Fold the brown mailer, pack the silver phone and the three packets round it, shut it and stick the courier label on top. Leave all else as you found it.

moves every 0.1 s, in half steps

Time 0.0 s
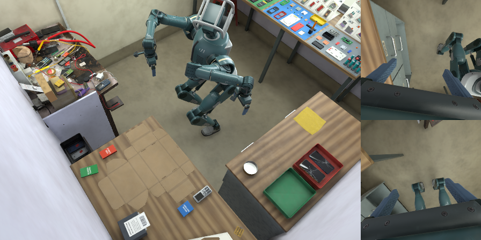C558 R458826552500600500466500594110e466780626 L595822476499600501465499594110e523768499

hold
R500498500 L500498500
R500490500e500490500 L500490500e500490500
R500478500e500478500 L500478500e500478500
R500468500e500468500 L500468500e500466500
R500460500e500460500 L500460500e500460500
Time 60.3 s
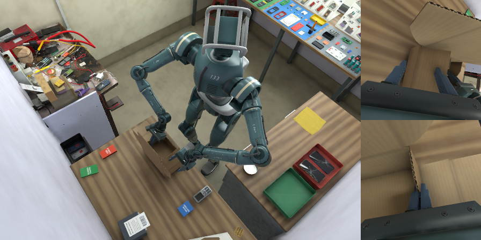C558 R460868435459584465437501577002e446787509 L496842390443582497441462571071e593768370

L485544517478496494500
L488542513480498492495
L491536508479500488483
L493534508481500486500
L497540505480500482487e445514510
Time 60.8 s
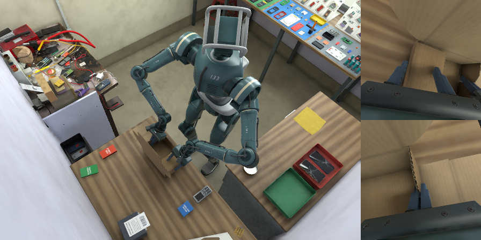C558 R461868435458584465437501577002e446787509 L492851394449584480438481576057e581775372

L502552498477500478500e441516512
L505558495477500476490e442522516
L510556490475500477500e447524519
L512544487480502482486
L509526486487500486500
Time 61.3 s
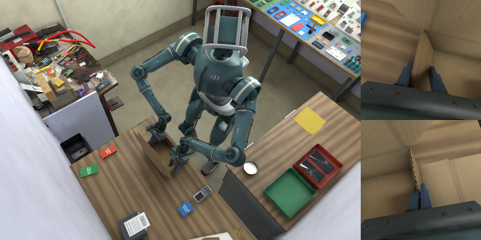C558 R461868435458584465437501577002e446787509 L494863393464585462436507577038e567780376

L506512491492500491488
L506506491
L506506491497500497490
L508504488
L506504491497498495491
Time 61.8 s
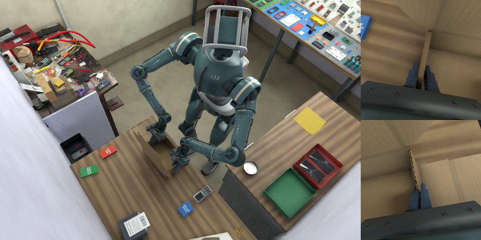C558 R460868435458584465437501577002e446787509 L496864390467585459438513577016e567780376

L505504493497498495492
L505504493497498497492
L504506491495496495493
L504506491492496493493
L504506491492496491493
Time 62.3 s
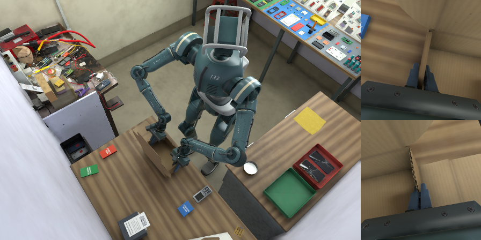C558 R461868435459584465436501577002e446787509 L496863391465585461438510578013e569780375

hold
hold
L502520491497496497506
L501534494502496500500
L503544493
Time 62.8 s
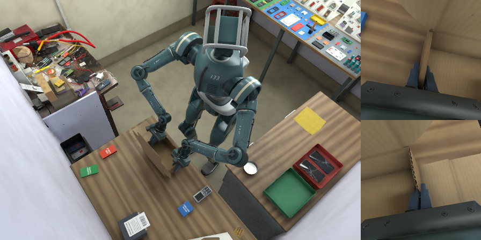C558 R461868435458584465437501577002e446787509 L496864391463585463437506577013e570781375

L503556493497498495500
L503550495497498495506
hold
L503542495
L503542495493498497510
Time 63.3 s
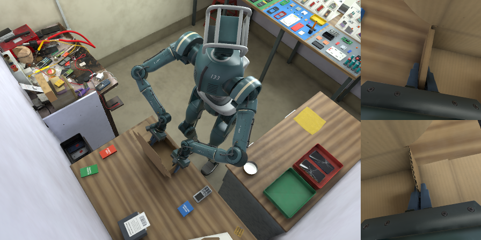C558 R460868435458584465437501577002e446787509 L496867391464586464437506577012e570782376

L503542493494498499507
L501540496496498501500e490518508
L497538497502498508500e499518506
L496538499505498513500
L495536497502498512500
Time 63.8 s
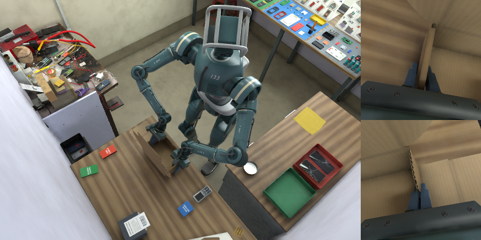C558 R460868435458584465437501577002e446787509 L495867391463587469437501578019e571781375

hold
hold
R498510500500500500511 L501526496497498503500
R498508500500500500516 L502516500500500500481
R498504500 L500514500
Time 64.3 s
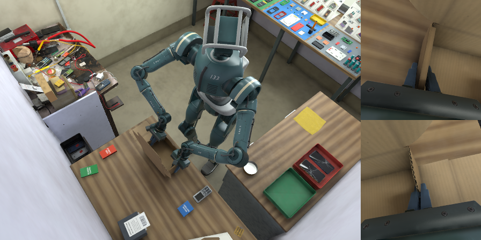C558 R460868435458584465437501577002e446787509 L496867392464589472437499578015e571780375

R498496500500498500500 L498512498497500505500
R498466500
R500432498500498500517e483458506
R502416500e481452508
R497422505499500496500e481456518
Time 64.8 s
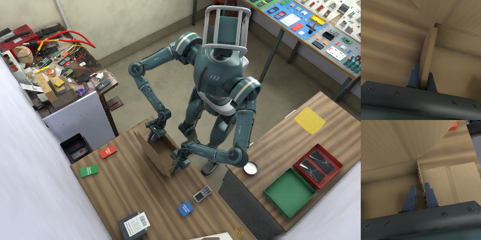C558 R461856435458584465436500577019e443780510 L496867392464589472437499578009e571780375

R478450523493498485500e472460561
R459478546488494472497 L500512498
R449492558486492464500
R449494558486492464497
R449496558486492464500
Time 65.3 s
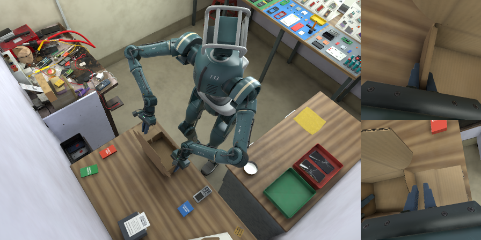C558 R450848447481587455435523573013e437772537 L496867392464589472437499578009e571780375

R449500556484492464500e506466597
R452510553485492466500e512482575
R455516548487492468487e516508566
R455520548487492468500e523536561
R455518548487492468500e525548550
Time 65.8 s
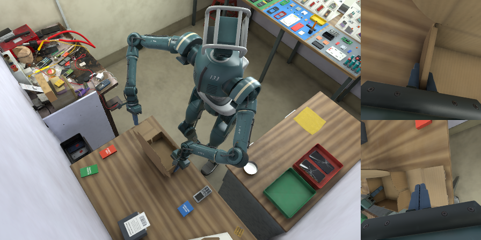C558 R437850461511582444443551564000e441771558 L496867392464589472437499578009e571780375

R456520550487492468500e524546536 L500512498499498506500
R454522553485492466500 L500512498506498511500
R467526538486492472500 L500512498512498516500
R496536501491496486500 L502512498512498518500
R519548473 L500512498509498514500
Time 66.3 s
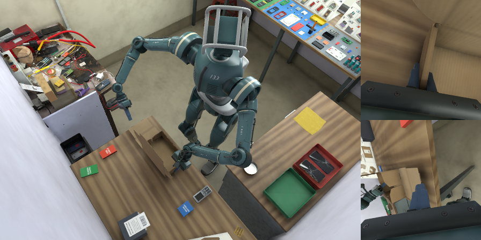C558 R428857472534570437455571554000e445782561 L496867392458588479437489577009e576780374

R525552466 L500512498504498511500
R529544463
R539526451
R541502450e493498477 L498512500495500503500
R531470465498502502500 L496512501489500498500
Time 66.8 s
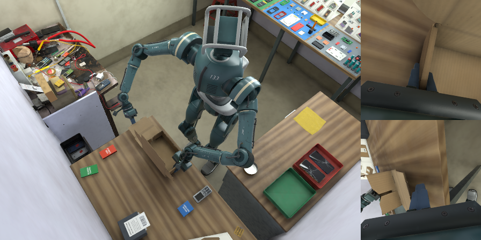C558 R438866461534570437455571554000e444788553 L496867391457588481438486577009e577780374

R518444478497506507500 L496512501485500495500
R521430475495508507500 L498512500482500494500
R527426466498508509500 L498512500485500495500
R532428460500508510500 Le483506506
R534438458502508512513
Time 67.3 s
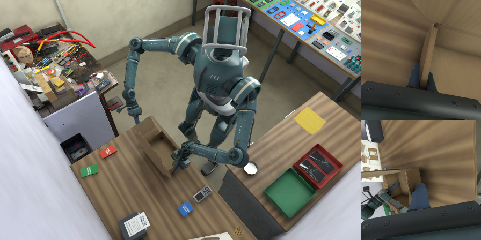C558 R445848452524571433453568555000e441776556 L496867392463589473438498578009e571780375

R532458460505508515500
R531474463508508519523
R530484467510508520500
R526490468510508520518
R522498471508508519500
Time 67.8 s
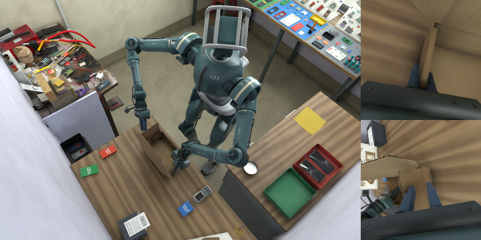C558 R453840443506578437446555563032e438769546 L496867392463589473438498578009e571780375

R519504473508508517517e497510456
R519510475508506517500
R517512476508504517518
R517514476507504515500
R517520476508504517516
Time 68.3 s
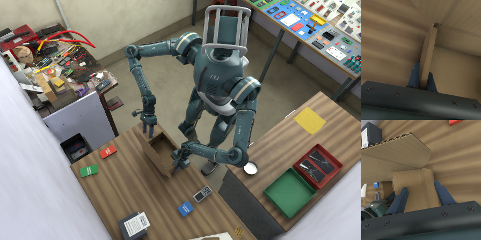C558 R458842437491581442442543569061e437773534 L496867392464589472437499578009e571780375

R518536478508504521500
R516544480511504522500
R511542485512502520495
R508536490514500517484
R505534495517500515500e512506450
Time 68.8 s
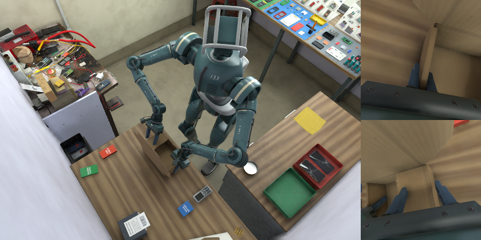C558 R462850432474582450438526574064e441781519 L496867392464589472437499578009e570780375

R503538495521500514492
R500548498524500517500
R495554503527500521491
R492552510527500521500
R490542512522500518490
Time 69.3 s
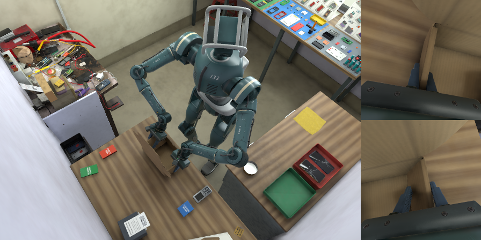C558 R461863432458585469436496577043e446784505 L496867392464589472437499578009e571780375

R488524513517500513488
R492512510509500506490e505496485
R492510510507500503490e501494494
R490508512509500504490
R489508515511502506490
